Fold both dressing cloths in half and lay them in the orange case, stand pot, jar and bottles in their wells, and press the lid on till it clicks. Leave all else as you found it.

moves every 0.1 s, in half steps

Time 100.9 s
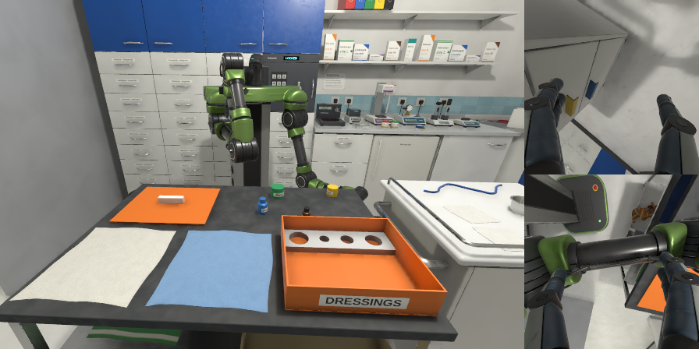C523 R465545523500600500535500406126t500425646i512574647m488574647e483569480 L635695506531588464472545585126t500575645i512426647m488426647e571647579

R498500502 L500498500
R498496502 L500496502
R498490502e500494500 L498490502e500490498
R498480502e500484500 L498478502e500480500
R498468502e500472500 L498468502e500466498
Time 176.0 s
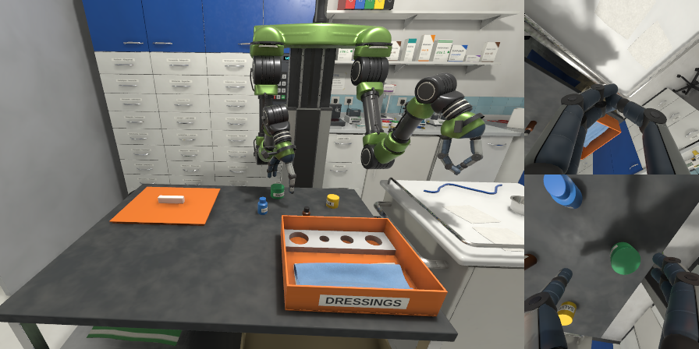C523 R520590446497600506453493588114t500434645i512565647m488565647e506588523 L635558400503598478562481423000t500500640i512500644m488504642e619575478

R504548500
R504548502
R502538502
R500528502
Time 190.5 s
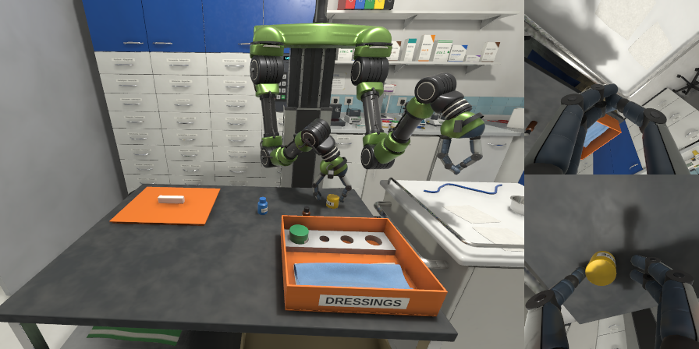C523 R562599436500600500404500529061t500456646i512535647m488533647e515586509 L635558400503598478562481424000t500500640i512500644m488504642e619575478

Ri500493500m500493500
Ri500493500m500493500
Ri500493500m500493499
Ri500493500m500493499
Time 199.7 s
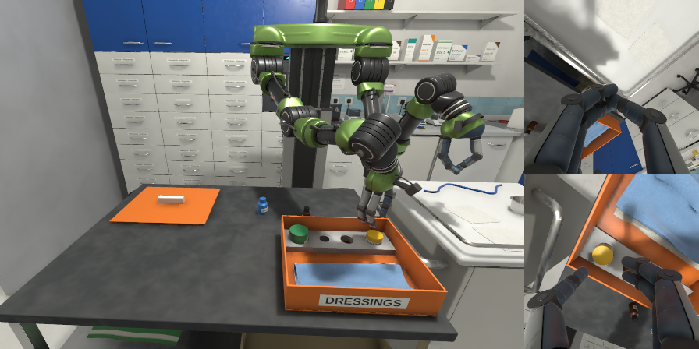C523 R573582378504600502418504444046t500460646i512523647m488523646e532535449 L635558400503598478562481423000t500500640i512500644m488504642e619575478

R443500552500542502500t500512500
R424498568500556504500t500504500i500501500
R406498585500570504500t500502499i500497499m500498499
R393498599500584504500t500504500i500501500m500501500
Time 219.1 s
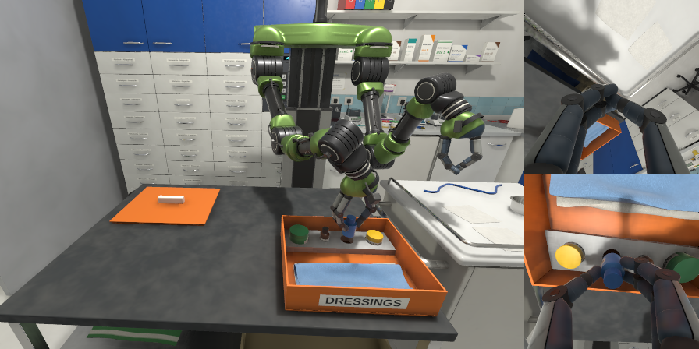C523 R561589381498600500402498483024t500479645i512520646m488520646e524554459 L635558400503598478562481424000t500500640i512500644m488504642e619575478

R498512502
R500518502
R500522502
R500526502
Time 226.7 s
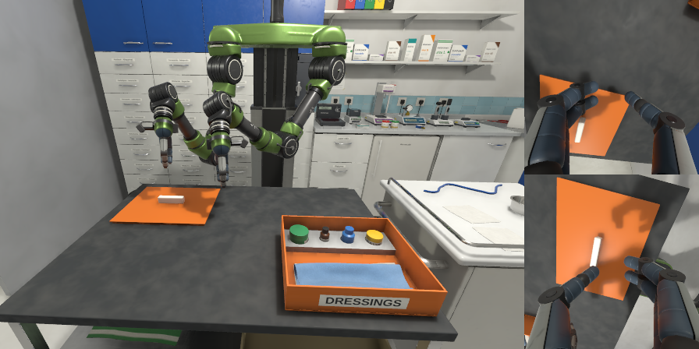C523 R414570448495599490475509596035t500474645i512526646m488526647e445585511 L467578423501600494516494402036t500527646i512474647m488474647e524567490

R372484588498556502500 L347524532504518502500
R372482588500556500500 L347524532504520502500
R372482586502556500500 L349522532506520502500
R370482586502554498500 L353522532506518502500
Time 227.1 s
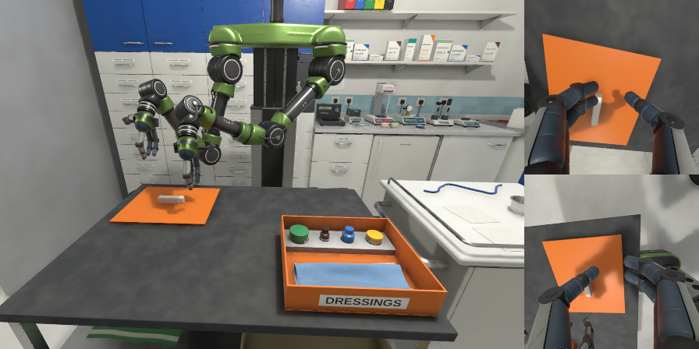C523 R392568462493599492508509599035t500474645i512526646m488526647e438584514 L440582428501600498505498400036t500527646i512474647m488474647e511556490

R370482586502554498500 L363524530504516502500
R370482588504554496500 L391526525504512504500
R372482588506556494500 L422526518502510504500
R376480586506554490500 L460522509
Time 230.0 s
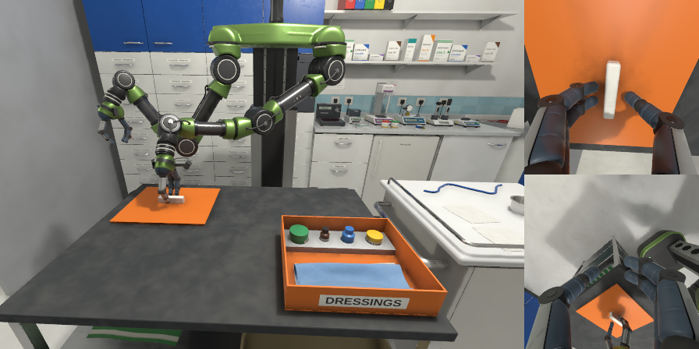C523 R353563487500600500560500580035t500474645i512526646m488526647e414575518 L422598433500600500496500400036t500527646i512474647m488474647e499542491

L504526504
hold
hold
hold
Lt500495500i500505500m500505500
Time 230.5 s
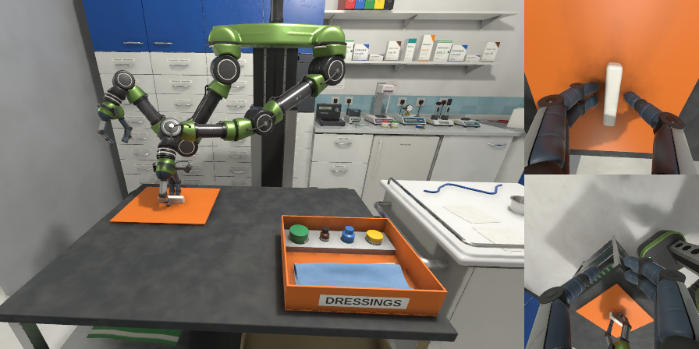C523 R353563487500600500560500580035t500474645i512526646m488526647e414575518 L422601433500600500496500400036t500527646i512474647m488474647e499542491

Lt500494500m500506500
Lt500494500i500506500
Lt500494500i500506500m500506500
Lt500494500i500506500m500506500
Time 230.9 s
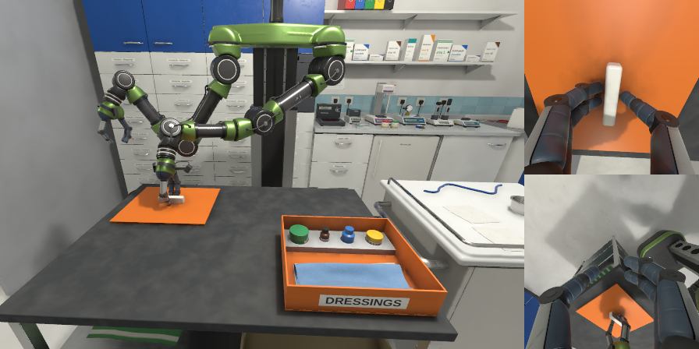C523 R353563487500600500560500580035t500474645i512526646m488526647e414575518 L422601433500600500496500400022t500520646i512481647m488480647e499542491

Lt500494500i500506500m500506500
Lt500494500i500506500m500506500
Lt500494500i500501500m500503500
Lt500494497i500505498m500505498
Lt500483491i500514494m500514494
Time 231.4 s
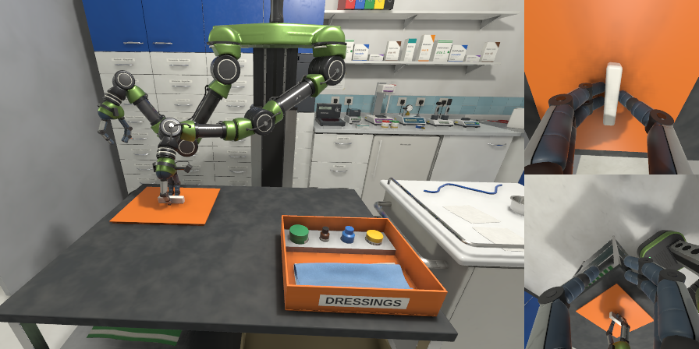C523 R353563487500600500560500580035t500474645i512526646m488526647e414575518 L422601433500600500496500400014t500516646i512484647m488484647e499542491

Lt500473485i500522490m500522490
Lt500471484i500524489m500524489
Lt500472484m500523489
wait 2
L502492502
L504484502
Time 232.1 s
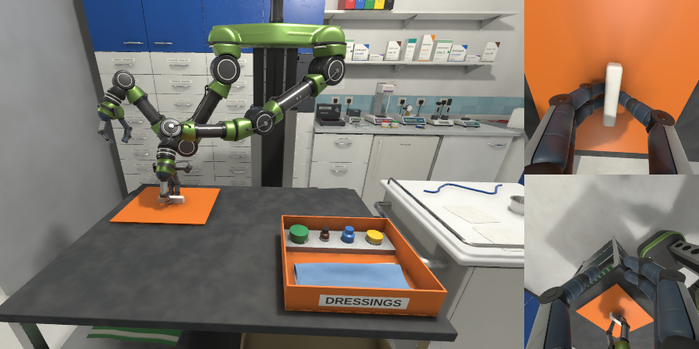C523 R353563487500600500560500580035t500474645i512526646m488526647e414575518 L422601433500600500496500400011t500514645i512485646m488486646e499542491

L506466500
L512450496
L522432487
L535422479
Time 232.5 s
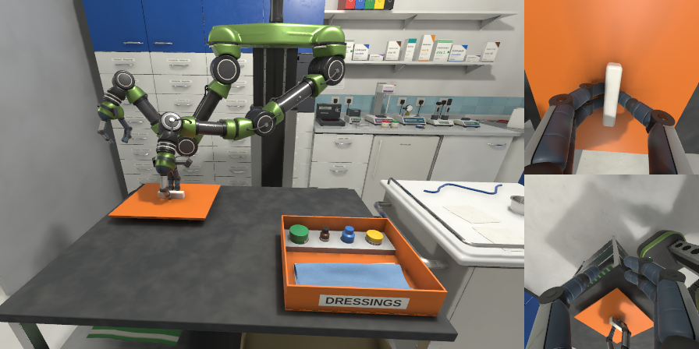C523 R353563487500600500560500580035t500474645i512526646m488526647e414575518 L423594432500600500496500400011t500514645i512485646m488485646e500544491

L551418469
L563420460
L579434450
L592454439
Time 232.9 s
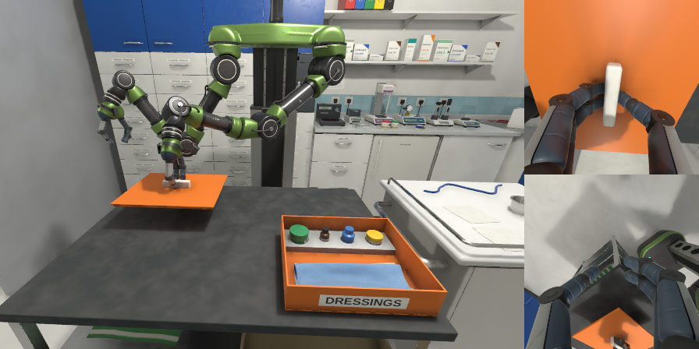C523 R353563487500600500560500580035t500474645i512526646m488526647e414575518 L433581426500600500496500400011t500514644i512485646m488485646e505547487

L608476431
L616486423
L622494421
L622496419
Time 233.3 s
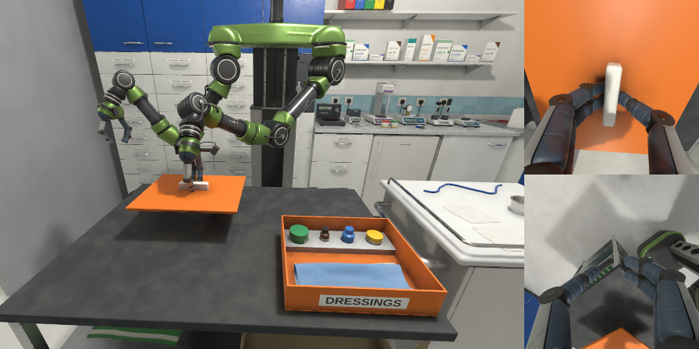C523 R353563487500600500560500580035t500474645i512526646m488526647e414575518 L451578413500600500496500400011t500514644i512485646m488485646e515554482

L624496418
L624496418
L624496420
L622496419
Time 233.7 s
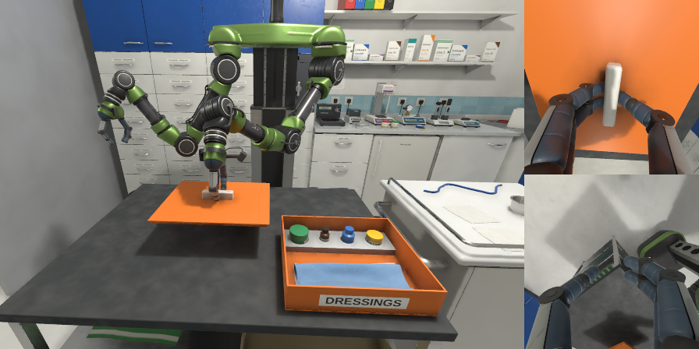C523 R353563487500600500560500580035t500474645i512526646m488526647e414575518 L472578399500600500496500400011t500514644i512485646m488485646e526558476

L622496419
L624496418
L624496420
L624496420
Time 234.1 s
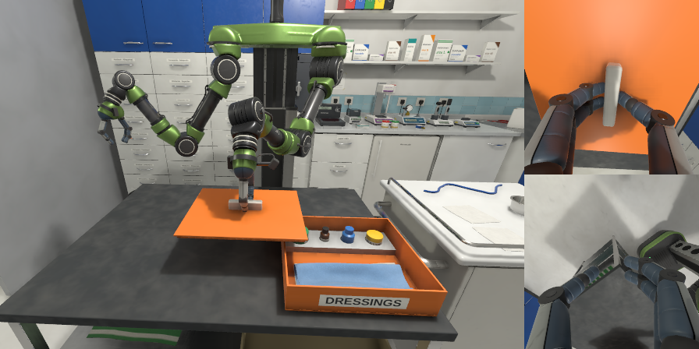C523 R353563487500600500560500580035t500474645i512526646m488526647e414575518 L493578385500600500496500400011t500514644i512485646m488485646e535559469

L624496420
L622496419500502500500
L618498421
L610498427
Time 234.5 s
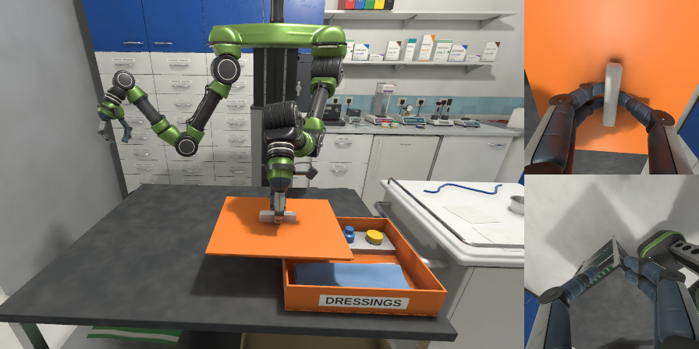C523 R353563487500600500560500580035t500474645i512526646m488526647e414575518 L514578371500600501495501400011t500514644i512485646m488485646e545556462

L588504443t500473486
L563508462
L535512481
L518510493
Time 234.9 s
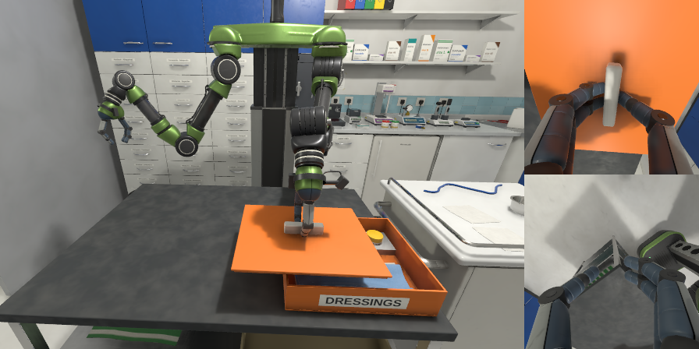C523 R353563487500600500560500580035t500474645i512526646m488526647e414575518 L526580362500600501495501400011t500514645i512485646m488485646e551554458

L506506500
hold
hold
hold
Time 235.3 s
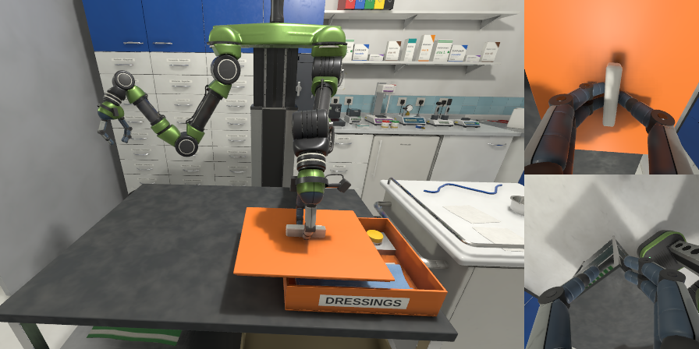C523 R353563487500600500560500580035t500474645i512526646m488526647e414575518 L527581362500600501495501400011t500514645i512485646m488485646e551554458

B500501500
B500510500
B501525501
B501540501
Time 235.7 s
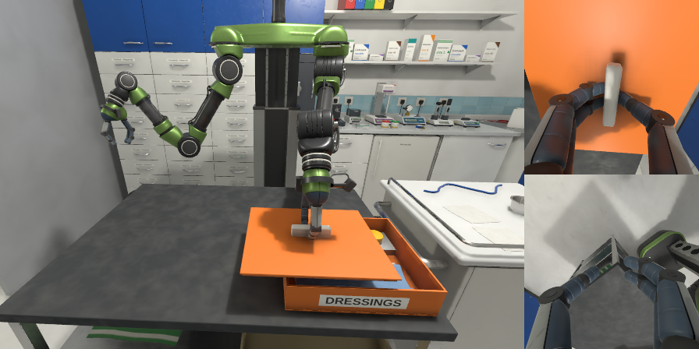C523 R358564487501600500560500580035t500474645i512526646m488526647e419575517 L532581362501600500495500400011t500514645i512485646m488485646e556554458

B502547501
B502546501
B501537501
R488506504 B500520501
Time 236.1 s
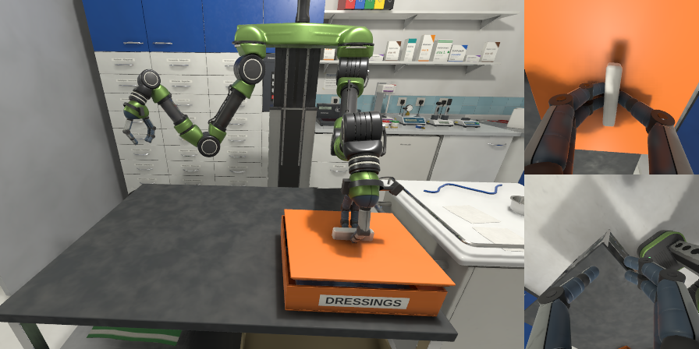C523 R380562484499600500560500580035t500474645i512526646m488526647e438575516 L555582360499600501496501400011t500514645i512485646m488485646e575554456

hold
hold
hold
hold
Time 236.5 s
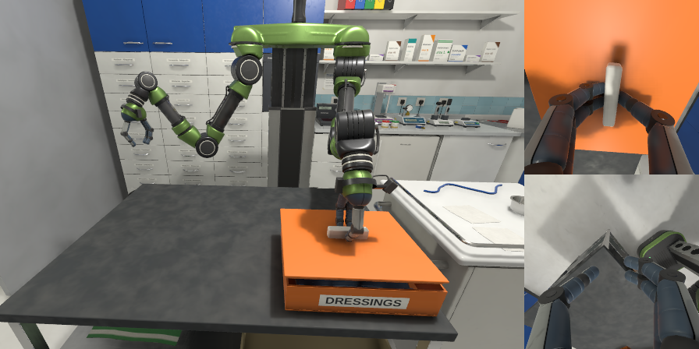C523 R376564485501600500560500580035t500474645i512526646m488526647e438575516 L551581361501600500496500400011t500514645i512485646m488485646e576554456

hold
hold
hold
hold
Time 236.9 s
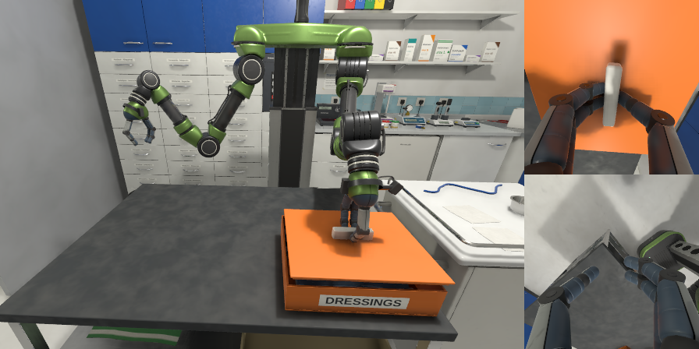C523 R378563485500600500560500580035t500474645i512526646m488526647e439575516 L553581360500600501496501400011t500514645i512485646m488485646e576554456

hold
hold
hold
hold
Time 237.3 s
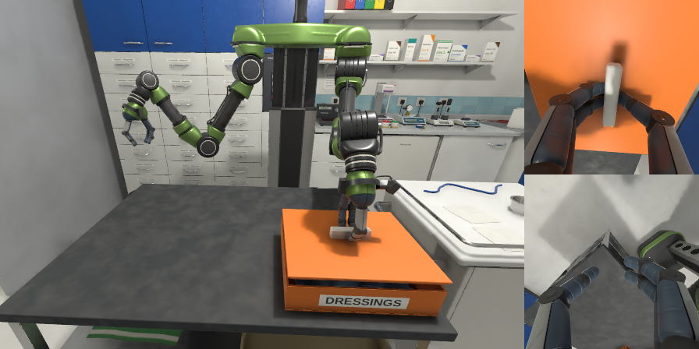C523 R378563485500600500560500580035t500474645i512526646m488526647e439575516 L552581360500600501496501400011t500514645i512485646m488485646e576554456

L504500502500500498500
L502504502
L500510502498500496500
L502512502
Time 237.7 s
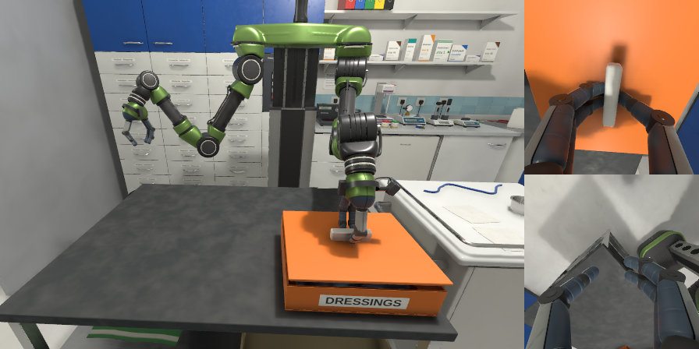C523 R378563485500600500560500580035t500474645i512526646m488526647e439575516 L553583360502600500496500400011t500514645i512485646m488485646e576554457

L502512504
L500508506t500474486i500524488m500524488
L496502508
L494500510
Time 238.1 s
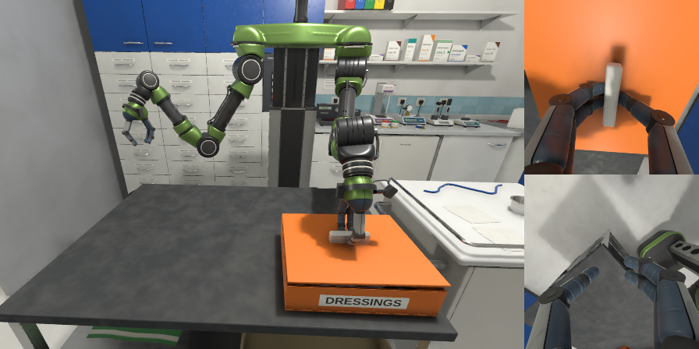C523 R378563485500600500560500580035t500474645i512526646m488526647e439575516 L552584361502600500496500400011t500514645i512485646m488486646e576555458

L494500510
L494498508502500500500
L496500506504500502500
L498502506506500504500
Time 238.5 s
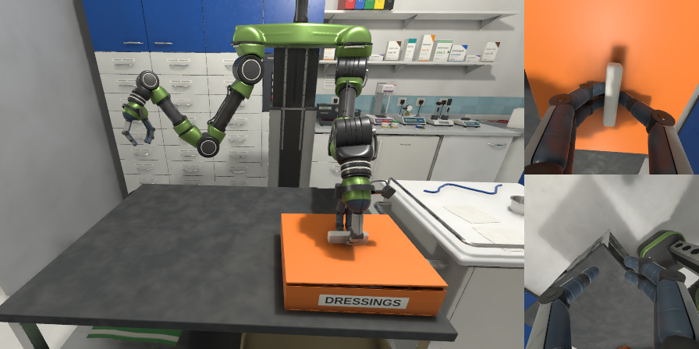C523 R378563484500600500560500580035t500474645i512526646m488526647e439575516 L552585361502600501496501400011t500514645i512486646m488486646e575555458

L500504504
L502504504
L502504502502500502500
hold
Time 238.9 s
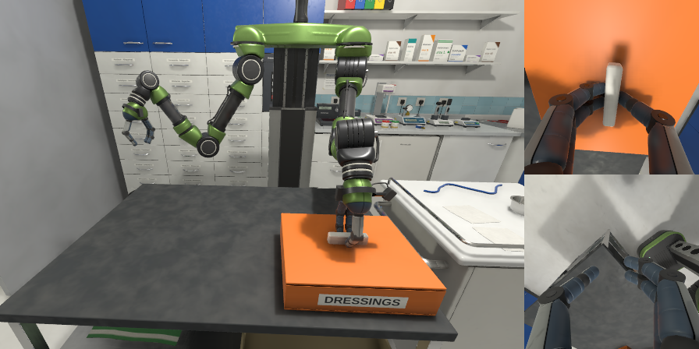C523 R378563485500600500560500580035t500474645i512526646m488526647e439575516 L552586361500600502496502400011t500514645i512486646m488486646e576555457

L502502502
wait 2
L502506504
L502510504
L502518504
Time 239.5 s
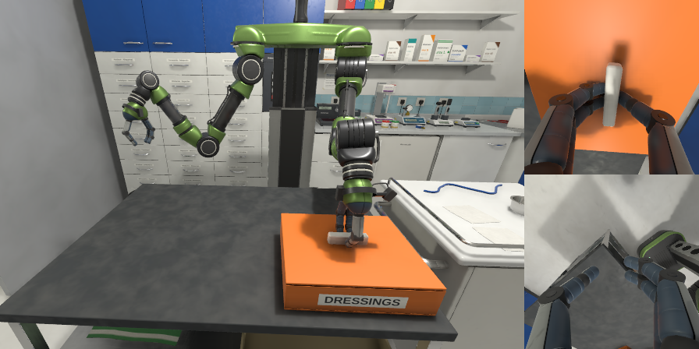C523 R378563485500600500560500580035t500474645i512526646m488526647e439575516 L552586361500600502496502400011t500514644i512486646m488486646e576555457

L502524504
L502532504
L502540504t500472485i500523490m500523490
L502542504
